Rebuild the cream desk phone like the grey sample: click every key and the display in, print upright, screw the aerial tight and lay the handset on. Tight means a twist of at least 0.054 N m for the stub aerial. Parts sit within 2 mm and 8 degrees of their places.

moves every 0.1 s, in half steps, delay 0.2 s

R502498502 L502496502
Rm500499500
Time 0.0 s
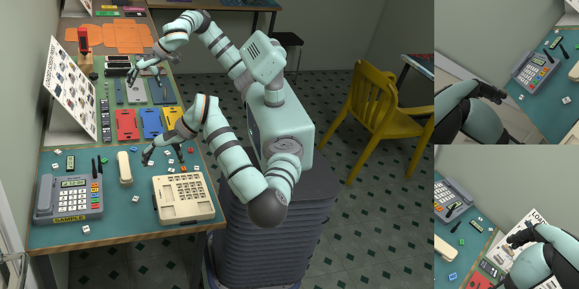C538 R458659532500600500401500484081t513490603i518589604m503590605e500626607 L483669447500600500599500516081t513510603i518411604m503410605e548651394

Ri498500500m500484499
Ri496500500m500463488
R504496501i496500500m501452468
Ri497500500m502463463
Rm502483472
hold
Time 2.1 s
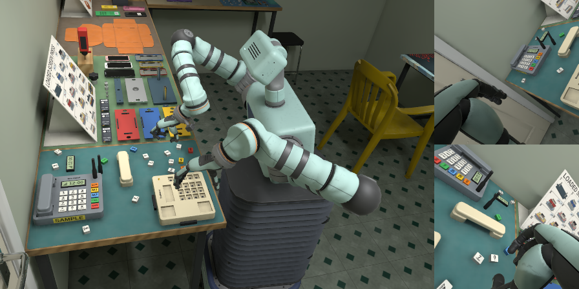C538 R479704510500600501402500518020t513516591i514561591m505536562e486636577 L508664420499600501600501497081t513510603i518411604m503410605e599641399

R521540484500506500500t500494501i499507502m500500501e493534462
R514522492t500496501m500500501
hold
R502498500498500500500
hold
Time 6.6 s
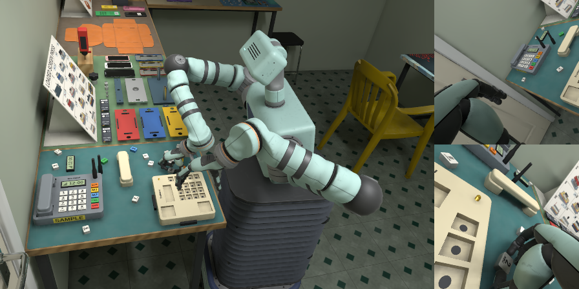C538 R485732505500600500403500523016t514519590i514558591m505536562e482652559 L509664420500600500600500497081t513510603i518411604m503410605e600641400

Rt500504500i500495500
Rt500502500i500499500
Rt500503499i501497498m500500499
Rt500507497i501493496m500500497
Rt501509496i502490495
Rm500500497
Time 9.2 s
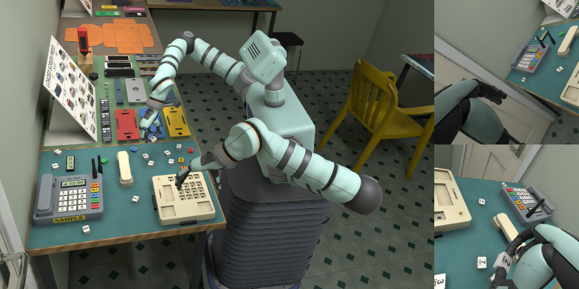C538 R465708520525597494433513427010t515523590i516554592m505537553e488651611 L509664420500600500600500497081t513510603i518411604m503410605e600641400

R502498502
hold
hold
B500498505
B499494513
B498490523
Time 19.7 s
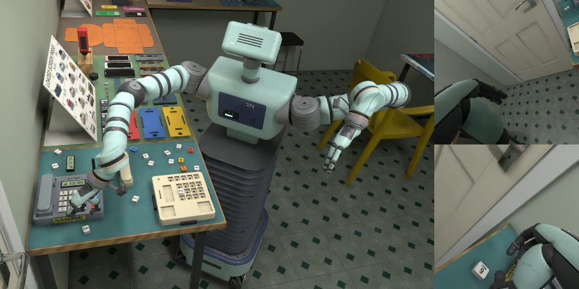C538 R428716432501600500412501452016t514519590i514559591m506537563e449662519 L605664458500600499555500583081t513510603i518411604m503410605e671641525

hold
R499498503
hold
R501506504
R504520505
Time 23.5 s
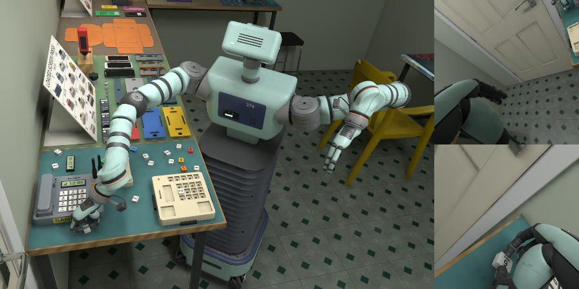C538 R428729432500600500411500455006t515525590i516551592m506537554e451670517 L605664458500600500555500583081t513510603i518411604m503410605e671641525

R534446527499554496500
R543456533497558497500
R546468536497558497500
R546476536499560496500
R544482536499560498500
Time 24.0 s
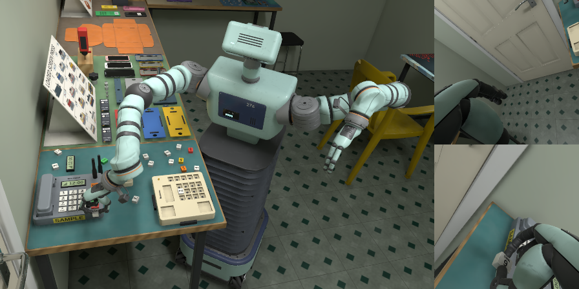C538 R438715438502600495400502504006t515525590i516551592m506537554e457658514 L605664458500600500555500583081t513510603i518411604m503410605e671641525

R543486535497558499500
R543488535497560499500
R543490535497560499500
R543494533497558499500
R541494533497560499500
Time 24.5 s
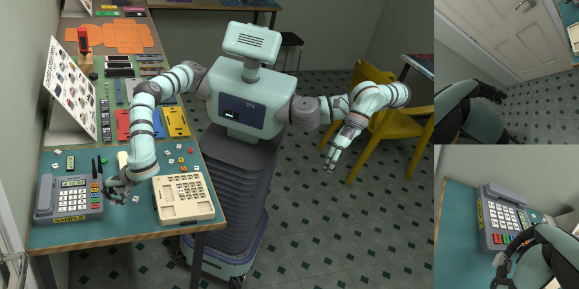C538 R449712446500600492415505553006t515525590i516551592m506537554e463656511 L605664458500600500555500583081t513510603i518411604m503410605e671641525

R541496533497560499500
R541498533497560499500t502509497m500501499
R541498533498558501500
R543498533498558501500
R540498532496560501500
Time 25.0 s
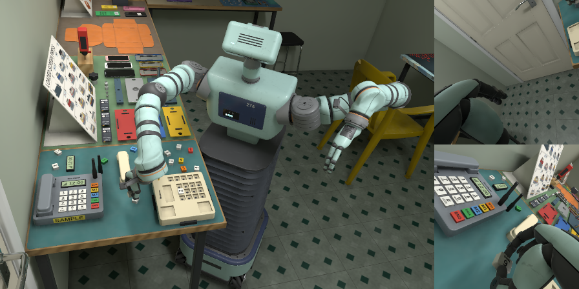C538 R462711454494599489462508592006t515525590i516551592m506538553e467655510 L605664458500600500555500583081t513510603i518411604m503410605e671641525

R540498532496560501500
R541498533499560503500
R543500533501560502500
R543500533498560501500
R543500533499560503500
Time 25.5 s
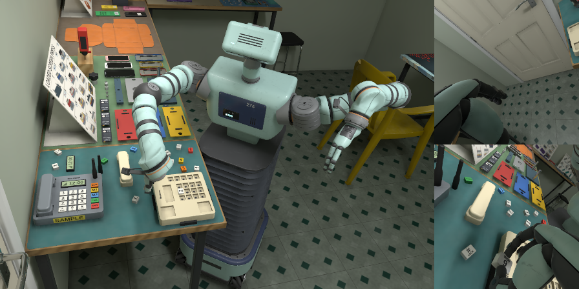C538 R472711461486599491512510599007t515525591i516551592m506538553e463657511 L605664458500600500555500583081t513510603i518411604m503410605e671641525

R543498533501558502500
R545500534501558502500
R546502536501560502500
R548502535501560502500
R551506536501560502500e481580518
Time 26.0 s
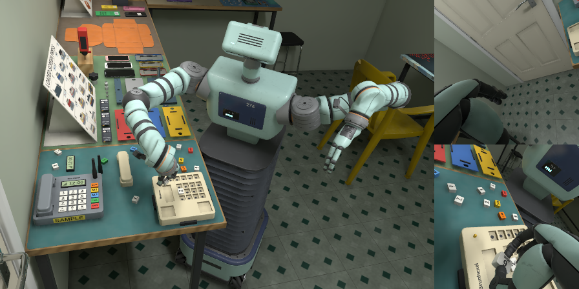C538 R485712470480598500562513577007t515525591i516551592m506538553e453667515 L605664458500600500555500583081t513510603i518411604m503410605e671641525

R551512536501558502500e488588520
R545522532503552501500
R536530527503544501500
R520530518502530499500
R508526510502518499500
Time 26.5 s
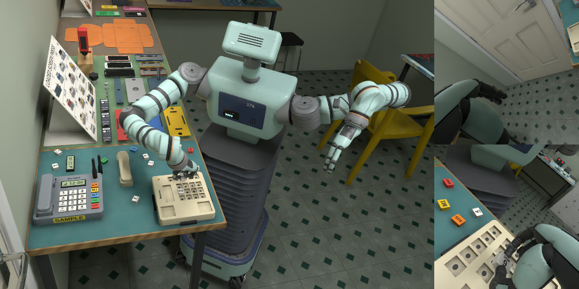C538 R498716479480597512592515536007t515525591i516551592m506538553e448687520 L605664458500600500555500583081t513510603i518411604m503410605e671641525

R501516504
R499506503
hold
hold
hold
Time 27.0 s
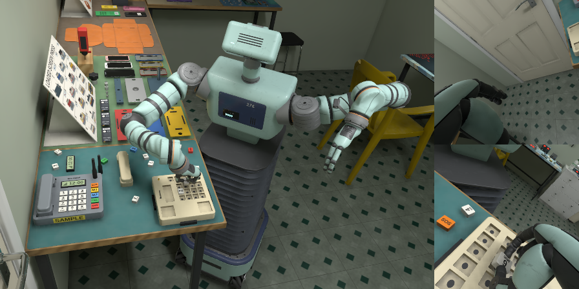C538 R500721480481597515596515525007t516525591i516551592m506538553e448696523 L605664458500600500555500583081t513510603i518411604m503410605e671641525

R499502503
R498508501
R498508501
R501506502
R504504500
R506500500497500499500
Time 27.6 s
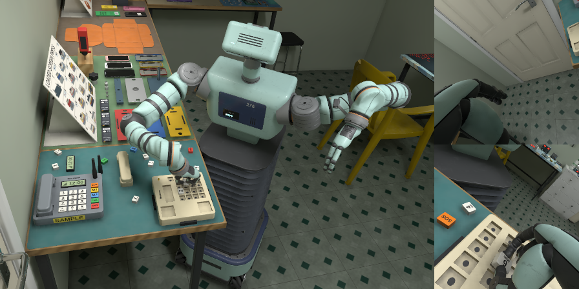C538 R500723480481597515596515525007t516525591i516551592m506538553e448697523 L605664458500600500555500583081t513510603i518411604m503410605e671641525

R503500501491500493500
R500500504483502485500
R498500505480502482500
R496500506481500484500
R498500505487500490500
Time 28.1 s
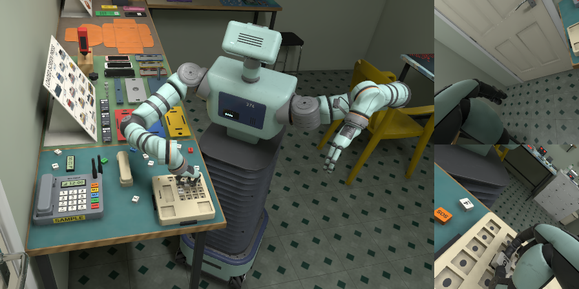C538 R501724480488599507597510523007t516524591i516550592m506538553e447700526 L605664458500600500555500583081t513510603i518411604m503410605e671641525

hold
hold
Rt501508497i500493496
Rt500503499i500497499
Rt500499500i500501500
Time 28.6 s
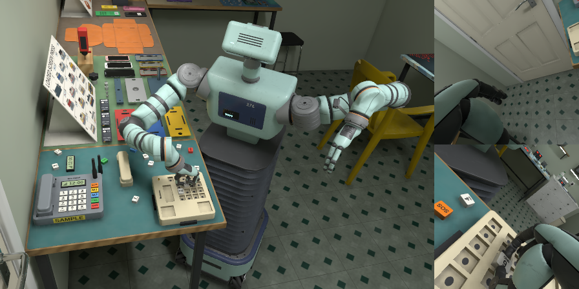C538 R500724480495600500597505522007t516524591i516550592m506538553e446705530 L605664458500600500555500583081t513510603i518411604m503410605e671641525

Rt500498500
Rt500498500i500502500
Rt500497500i500502500
Rt500497500i500503500
Ri500503500
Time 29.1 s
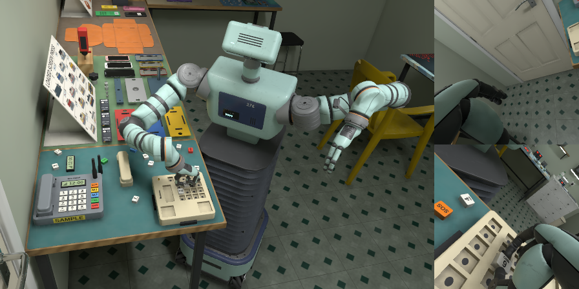C538 R501724480495600500597505522010t515522591i516552592m506538553e446705530 L605664458500600500555500583081t513510603i518411604m503410605e671641525

R499496503t499501500i499503500m500499504
R499488503500498496500m500498506
R499480503500494494500t499503499i499496499m500499509
R497484503500494494500t500506499i500494499
R495490504500496494500
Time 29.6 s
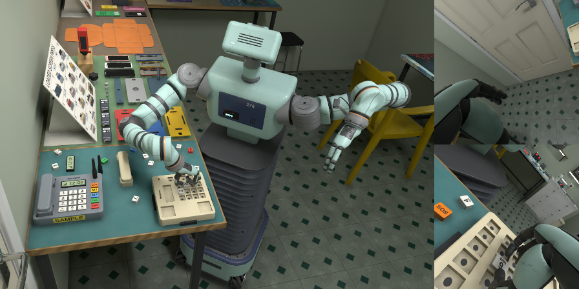C538 R501722480497600500597503524012t515522591i515556592m506536559e445704529 L605664458500600500555500583081t513510603i518411604m503410605e671641525

R495494504500498496500t500504500i500495500
hold
R499500503t500502500
R499504503t500502500
R501508502t500502500
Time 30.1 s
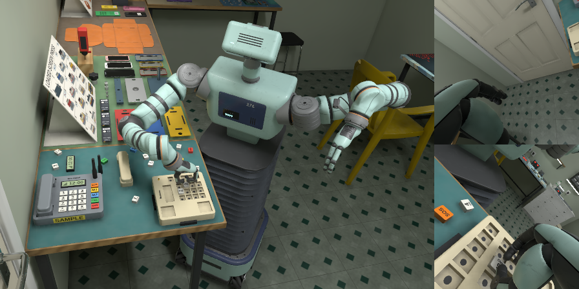C538 R500721480500600500596500526003t515527590i515549592m506537562e445704530 L605664458500600500555500583081t513510603i518411604m503410605e671641525

R501512502t500499500
R499514503t500502499i501497499m500500499
R499514503t500505497i501494497m500500497
R499514503t501509496i502491496
Rm500500497
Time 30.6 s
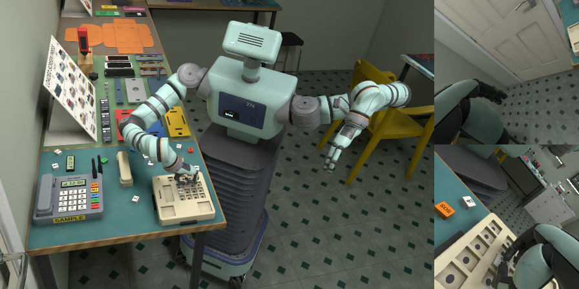C538 R500724480500600500596500526000t515529589i516546590m506537561e445705530 L606664458500600499555501583081t513510603i518411604m503410605e671641525

Ri501495499m500500497
Rt500503500i499498500
R495504504t500502500m500500498
R496486506t500498502i499502502m499500500
R497468514500498500500t499492503i498510503m500500502
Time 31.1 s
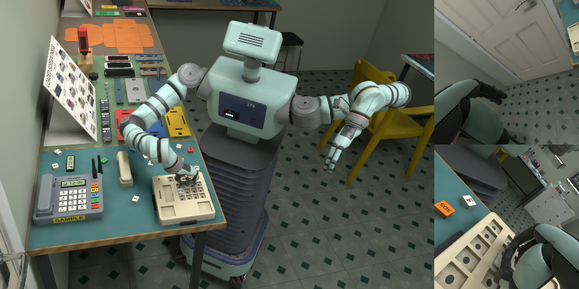C538 R501724480500600500596500526000t515534587i517543588m506537557e445705530 L605664458500600500555501583081t513510603i518411604m503410605e671641525

R495460553500494500500t500488503i498516503m500500502e481500518
R491464592500492500500t499487503i498514502m500500502e469512542
R489478605500492500500m500500502e467516554
R489490599500492500500t500496500m500500504e473518553
R493498576502492499500t500499499
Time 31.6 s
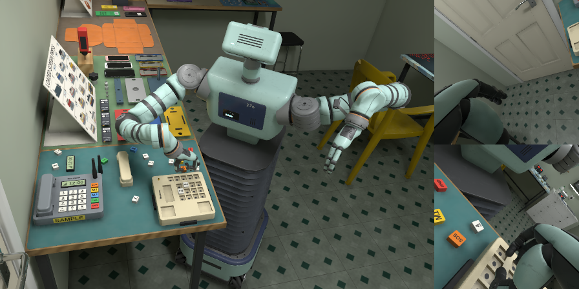C538 R499717494500600499595500530013t514522591i514558592m505537559e441705535 L605664457500600500555501583081t513510603i518411604m503410605e670641525

R495500549
R497498525
hold
R500498504
hold
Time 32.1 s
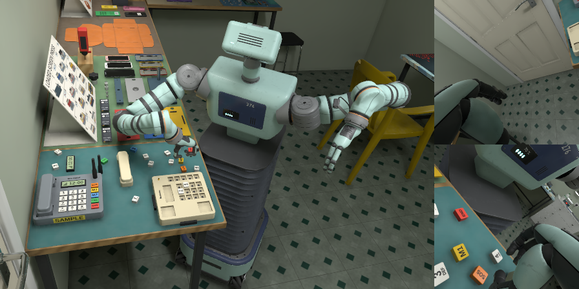C538 R497717508500600499594500534016t514520590i514559592m505537563e436709545 L605664458500600500555500583081t513510603i518411604m503410605e671641525

hold
Re484474502
Re468446506
Re466434507
Re469430508
Re475434508
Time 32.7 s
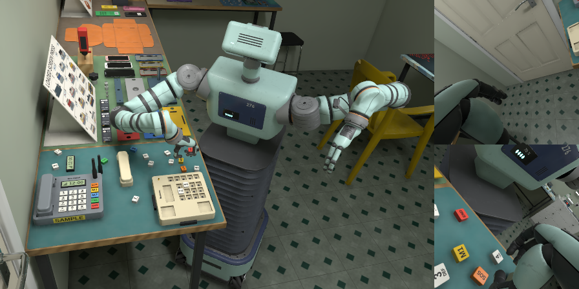C538 R497717508500600500594500534016t514520590i514559592m505537563e430699546 L605664458500600500555500583081t513510603i518411604m503410605e670641525

hold
hold
hold
R497512499
R495530498500498500500
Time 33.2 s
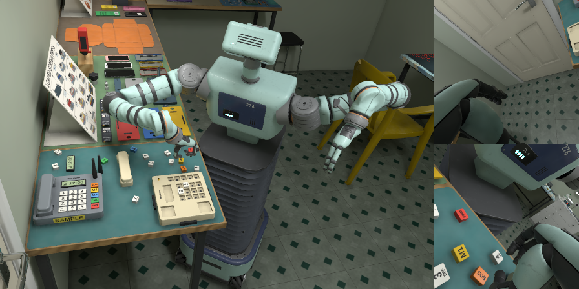C538 R497717508500600500594500534016t514520590i514559592m505537563e427691548 L605664458500600499555500583081t513510603i518411604m503410605e670641525

R496546500
R498556501
R501546502
R501530502
R501516502
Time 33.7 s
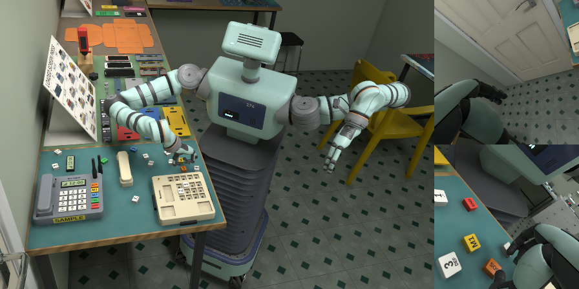C538 R497728508500600500594500535016t514520590i514559592m505537563e428696550 L605664458500600500555500583081t513510603i518411604m503410605e670641525

hold
hold
R499496503t500503500i500497500
Rt500505500i500495500
hold
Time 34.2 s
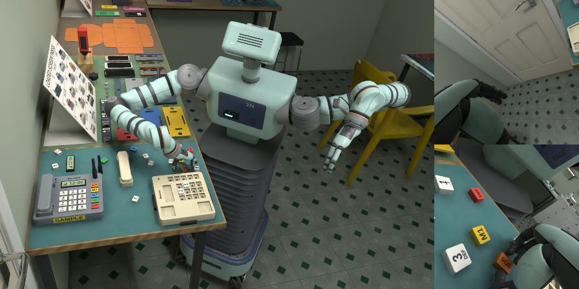C538 R497732508500600500594500535016t514520590i514559592m505537563e428697550 L605664458500600499555500583081t513510603i518411604m503410605e670641525

Ri501495500
Rt501502500i501495500
Ri501495500
Rt500499499i500499499
Rt500503498i500496497m500500498
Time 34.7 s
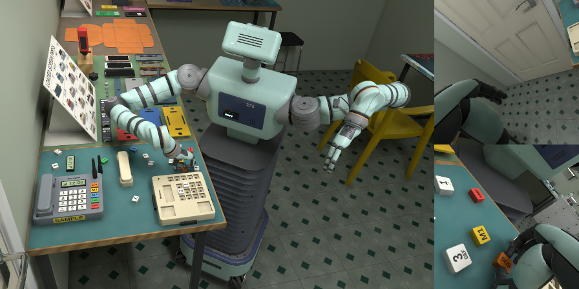C538 R497731508500600500594500535008t514524591i515553592m505537563e428697550 L605664458500600500555500583081t513510603i518411604m503410605e670641525

Rt500507496i501493495m500500497
Rt501509496i502492496
Rt501509497i502491496m500500497
Rt501509497m500500497
Ri501490496
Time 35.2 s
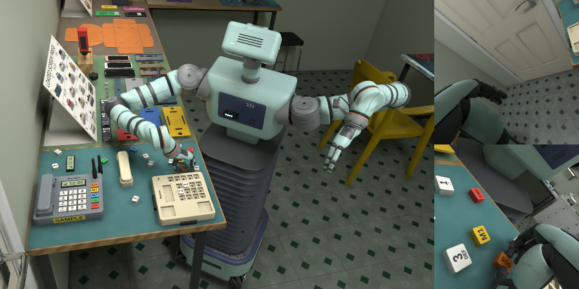C538 R497731508500600500594500535007t515525590i515552591m506537560e428697550 L605664458500600500555500583081t513510603i518411604m503410605e670641525

Rm500500497
hold
R501494502
R501476502501500502500t501510496m500500498
R496452495504502505500
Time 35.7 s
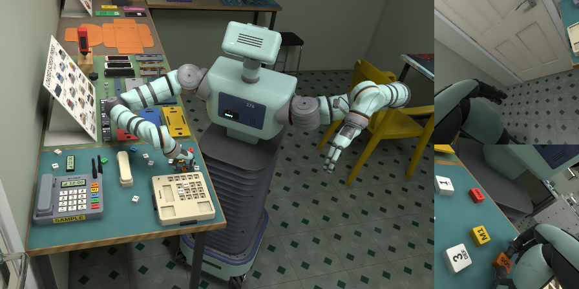C538 R497731508500600500594500535007t515525590i515551592m506537556e428697550 L605664458500600500555500583081t513510603i518411604m503410605e670641525

R485436467509506512500
R472432438512508521500m500501498
R462458418516510524500
R460490415514510520500
R471510441508506514500
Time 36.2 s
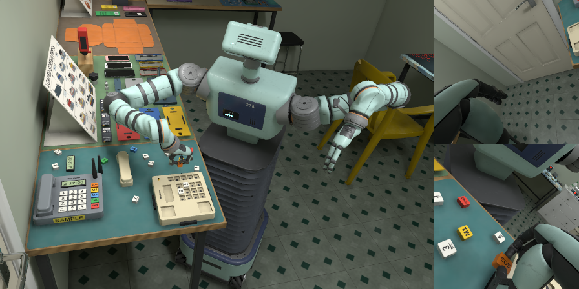C538 R491718496487599510595510530007t515525590i515551592m506538553e431684538 L605664458500600499555500583081t513510603i518411604m503410605e670641525

R485518472504502509500
R493514492
R496506500
R498500501
hold
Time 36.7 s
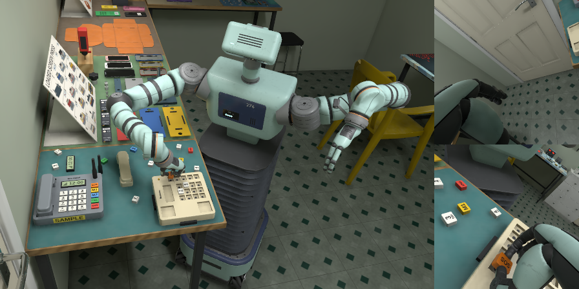C538 R486721487480597515595515528007t515525591i515551592m506538553e435681532 L605664458500600499555500583081t513510603i518411604m503410605e670641525

hold
hold
R499502503
R499508503497500499500
R501508502
R501506502
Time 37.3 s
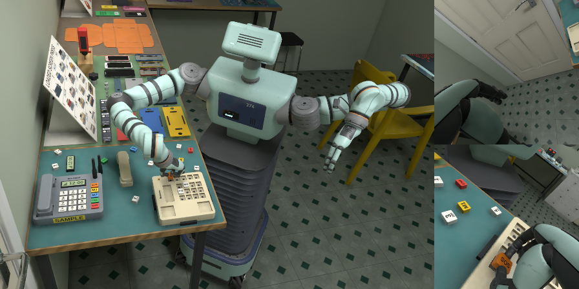C538 R486721486480597515595515528007t515525591i515551592m506538553e435682532 L605664458500600500555500583081t513510603i518411604m503410605e670641525

R504502500
R506500500
R503500501491502493500
R499502503483502485500
R498502505481502484500
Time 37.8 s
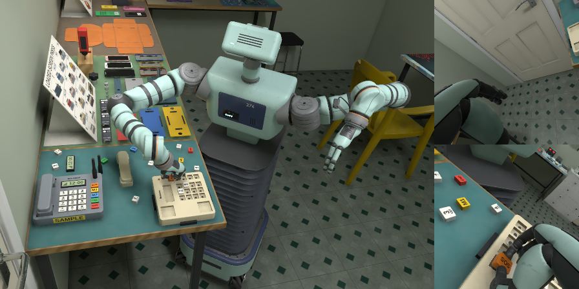C538 R487723486481597513595515528007t515525591i515551592m506538553e435684533 L605664458500600500555500583081t513510603i518411604m503410605e670641525

R498500505481502484500
R499500503487500490500
hold
R501498502
hold
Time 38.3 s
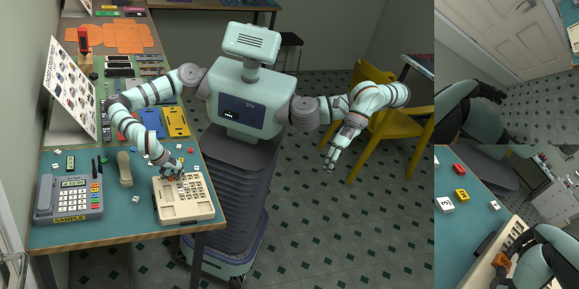C538 R487724486493600499597507525007t515525591i515551592m506538553e431688539 L605664458500600500555500583081t513510603i518411604m503410605e670641525

Rt500508497i502493496
Rt500503499i501497499
Rt500499500i500501500
Rt500498500
Rt500498500i499502500
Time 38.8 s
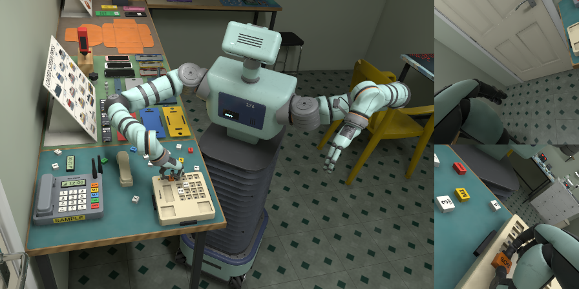C538 R487724486493600499597507525007t515525591i516551592m506538553e431688539 L605664458500600500555500583081t513510603i518411604m503410605e670641525

Rt499497500i499503500
Rt499497500i499503500
Rt500498500i500503500m500500501
R499496503t500501500i500502500m500499504
R499488503500500496500m500498506
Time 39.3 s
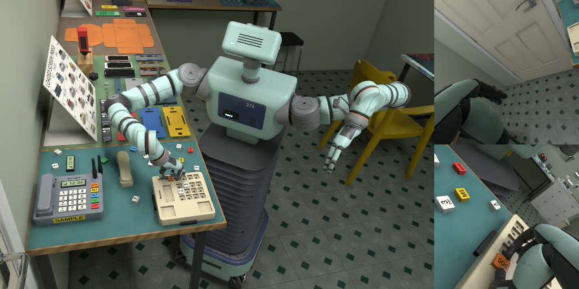C538 R487724486493600499597507525013t514521591i514555592m506538553e431688539 L605664458500600500555500583081t513510603i518411604m503410605e671641525

R499482503501498491500t500503500i500496500m500499509
R497484503501498491500t500505500i500494500
R495490504502500493500t500505500
R497494503500500496500i501495500
R499496503
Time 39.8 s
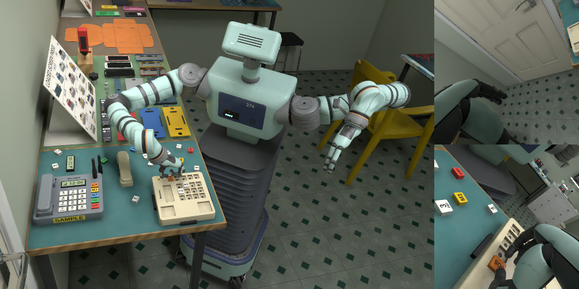C538 R487722486498600500596502526009t514523591i515553592m506536561e431688540 L605664458500600500555500583081t513510603i518411604m503410605e670641525

R499500503t500502499i500498499
R499504503
R501508502t500502500
R501512502t500501500
R499514503t500501499i500497499m500500499
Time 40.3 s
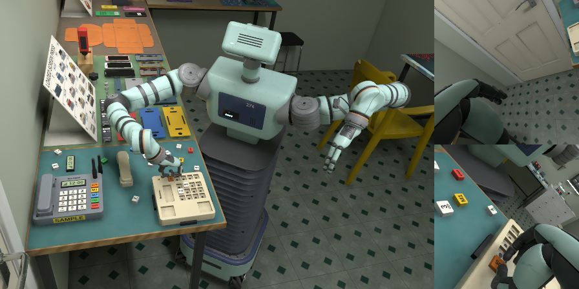C538 R486722486500600500597500526002t515528590i515548592m506537563e431689540 L605664458500600500555500583081t513510603i518411604m503410605e670641525

R499514503t501505498i501494498m500500497
R499514503t501508496i501491496
Ri501492497m500500497
Ri501495498m500500497
Rt501503500i501497500
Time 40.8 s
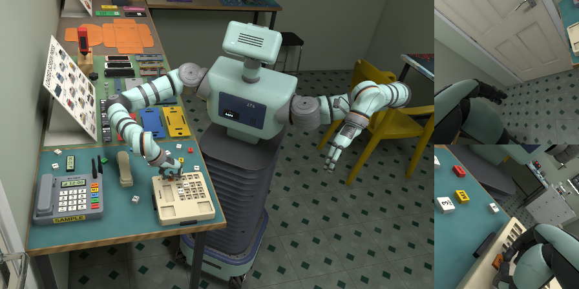C538 R487724486500600500596500526000t515532588i516544589m506537560e431690540 L606664458500600499555501583081t513510603i518411604m503410605e670641525

R494504502t500502500i500498500
R495488504500494500500t500498502i499502502
R497472510500486500500t499489503i498511503m500500503
R505462528500468500500t499485503i498518503m500500505
R511466550500450500500t499486503i498516502
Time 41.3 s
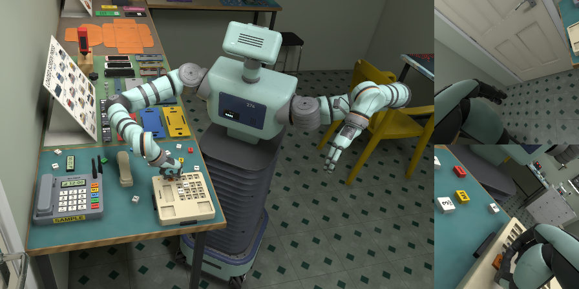C538 R487723487500600500596500529000t515533588i516544589m506537557e431688540 L605664457500600500555500583081t513510603i518411604m503410605e670641525

R514476557500440500500t499490502
R514486557500434500500t499495500
R511494556500432500500t500498499
R510496554500434500500
R511496556503434501500
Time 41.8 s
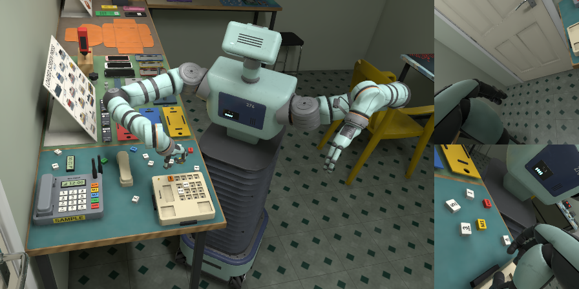C538 R489717500500600499568501573020t514517591i514562592m506537562e431679537 L605664458500600499555501583081t513510603i518411604m503410605e670641525

R512496558503434501500
R514498557500440500500
R512498553500448500500
R508498544502460499500
R507498534502474499500
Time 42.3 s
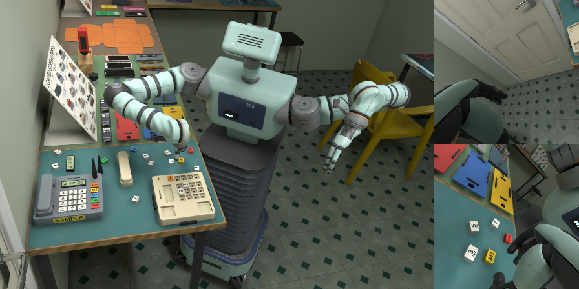C538 R492717513500600499520501598020t514517590i514562592m506537562e433673533 L605664458500600500555500583081t513510603i518411604m503410605e670641525

R504498520500488500500
R499498509
hold
hold
R498514501
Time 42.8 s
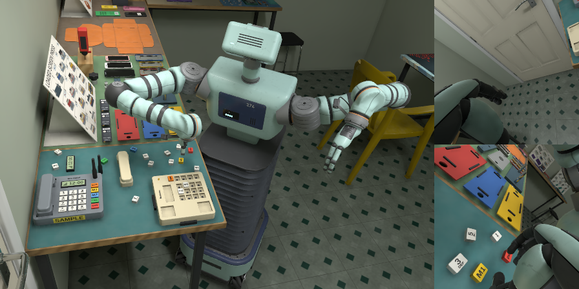C538 R494717520500600499498501600020t514517590i514562592m506537562e435671532 L605664458500600500555500583081t513510603i518411604m503410605e670641525

R497532499
R498546501
R499554503501498502500
R499546503
R499530503
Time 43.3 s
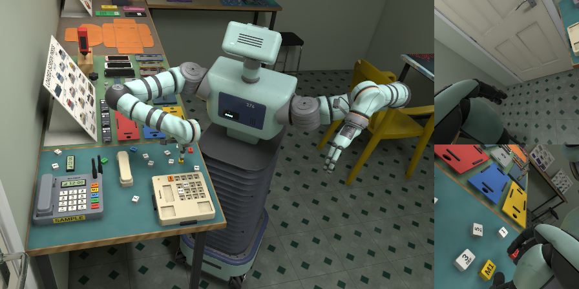C538 R494724520500600500498500600020t514517590i514562592m506537562e435674532 L605664458500600500555500583081t513510603i518411604m503410605e670641525

R499514503
hold
hold
Rt500503500i500497500
R501498502t500505500i500495500
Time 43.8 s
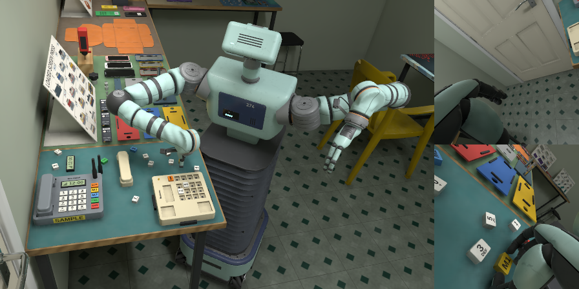C538 R493732520499600500498500600020t514517590i514562592m506537562e435678531 L605664458500600499555501583081t513510603i518411604m503410605e670641525

hold
Ri501495500
Ri501495500
Rt501502500i501495500
R499498503t500499500i500499500
Rt500502499i500497498m500500499
